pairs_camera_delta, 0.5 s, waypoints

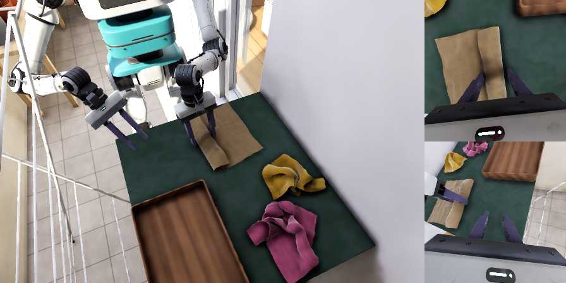R -247 -2 867, 58 69 43, -76 65 -1, 40. L -31 -16 932, 16 67 72, -88 43 -22, 69. Base. Camera 784, -3 -57 -82

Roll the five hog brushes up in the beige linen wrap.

R: position x=+0 y=+0 z=+0 | L: position x=+0 y=+8 z=+11 rotation rx=-0.1 ry=+0.0 rz=+0.1 | base forward=+0 left=+0 turn_left=+0.0
